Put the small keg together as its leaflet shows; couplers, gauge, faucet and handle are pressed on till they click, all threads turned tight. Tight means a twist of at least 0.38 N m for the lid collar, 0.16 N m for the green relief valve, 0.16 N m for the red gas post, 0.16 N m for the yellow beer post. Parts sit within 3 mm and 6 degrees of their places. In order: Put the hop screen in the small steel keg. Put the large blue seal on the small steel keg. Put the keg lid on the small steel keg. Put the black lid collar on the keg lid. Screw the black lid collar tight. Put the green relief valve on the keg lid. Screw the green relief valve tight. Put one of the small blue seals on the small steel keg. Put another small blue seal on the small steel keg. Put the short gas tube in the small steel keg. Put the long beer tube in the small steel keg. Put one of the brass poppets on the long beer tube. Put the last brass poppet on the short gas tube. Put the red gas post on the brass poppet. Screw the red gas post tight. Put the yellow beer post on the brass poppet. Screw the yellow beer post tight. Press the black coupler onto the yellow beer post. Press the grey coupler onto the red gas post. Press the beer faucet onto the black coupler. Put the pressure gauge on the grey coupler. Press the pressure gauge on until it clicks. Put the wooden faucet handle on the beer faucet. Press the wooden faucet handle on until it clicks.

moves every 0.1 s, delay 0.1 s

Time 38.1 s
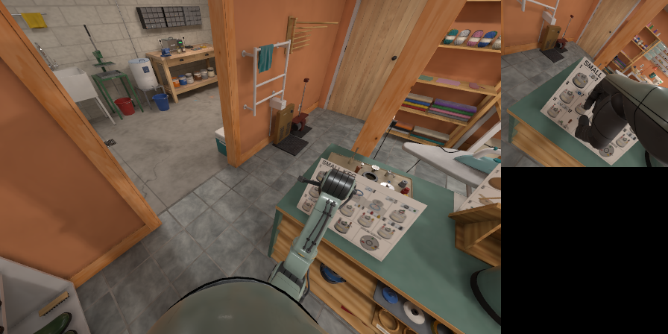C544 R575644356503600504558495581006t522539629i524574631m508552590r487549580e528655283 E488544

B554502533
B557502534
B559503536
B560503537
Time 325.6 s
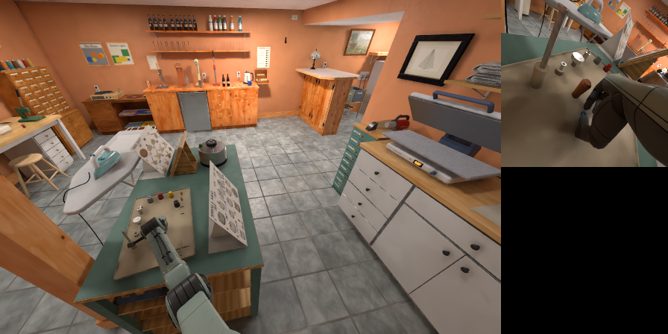C536 R382706381498600505450495587005t522539629i524573631m508552590r487548580e460638291 E557536

Rt500504500i501494500
Rt500499499i500499499
Rt500500498i500498498m500500498r500500498
Rt500501498m500500497r500500497
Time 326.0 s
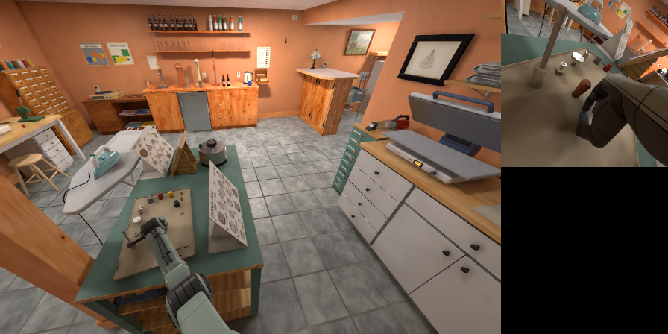C536 R382706381498600505450495587000t522541630i525569632m508552590r487548580e460638291 E557536

Rt500503499i500497499m500500496r500500497
Rm500500497r500501497
Rm500500497
Rr500501498
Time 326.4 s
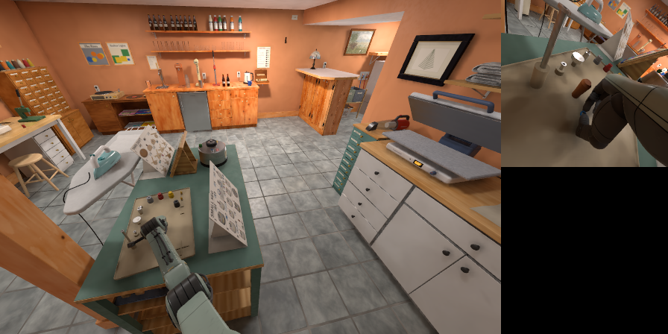C536 R382706381498600505450495587001t522541629i524569631m508553585r487549576e460638291 E557536

R501492501t501504498i501496498m500500498r500500498
R502477503t501505498m500500497r500501497
R504463506500499500500m500500496r500501497
R507455510r500501497
